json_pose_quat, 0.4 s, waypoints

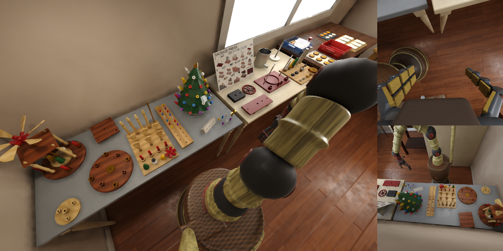R 229 -469 825, 0 0 -100, 0 -100 0, 132. Base. Camera 38 159 1592, 50 -21 -84, -38 -92 0
{"arm": {"position": [0.229, -0.469, 0.825], "rotation": [0.001, -1.000, 0.000, 0.001], "gripper": 0.132}, "base": [0.000, 0.000, 0.000]}

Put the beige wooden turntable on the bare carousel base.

{"arm": {"position": [0.233, -0.405, 0.825], "rotation": [0.002, -0.999, -0.044, 0.002], "gripper": 0.092}, "base": [0.000, 0.000, 0.001]}
